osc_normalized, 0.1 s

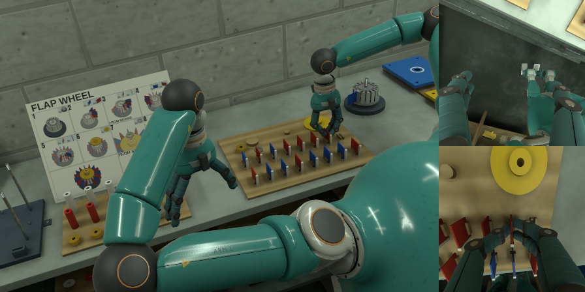R 471 -214 46, -2 -6 -100, -32 -95 6, 0, tips 0 -9 146, 12 8 147, -12 7 147. L 311 319 208, 0 0 -100, 0 -100 0, 126, tips 0 75 145, 12 -74 147, -12 -74 147. Base. Camera -270 594 777, 71 -41 -57, -57 -81 -13

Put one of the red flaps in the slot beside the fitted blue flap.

[0.000, 0.000, 0.000, 0.000, 0.000, 0.000, 1.00, 0.000, 0.025, -0.011, 0.000, -0.016, -0.004, 0.000, -0.021, -0.004, 0.000, 0.000, 0.000, 0.000, 0.000, 0.000, -1.00, 0.000, 0.000, 0.000, 0.000, 0.000, 0.000, 0.000, 0.000, 0.000, 0.000, 0.000, 0.000]
